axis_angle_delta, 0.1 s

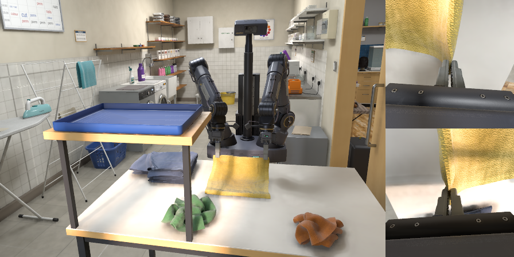R 460 -117 892, 18 0 -98, 98 0 18, 4. L 460 110 893, 18 0 -98, -98 0 -18, 4. Base. Camera 1853 92 1415, -94 -22 -27, -22 97 -3

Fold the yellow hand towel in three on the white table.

right position: -1.0 0.0 0.0; rotation: -0.98 0.18 0.05 0.1; gripper: 0.5
left position: -1.0 0.1 0.0; rotation: 0.82 0.57 0.02 0.1; gripper: 0.5
base: 0.0 0.0 0.0
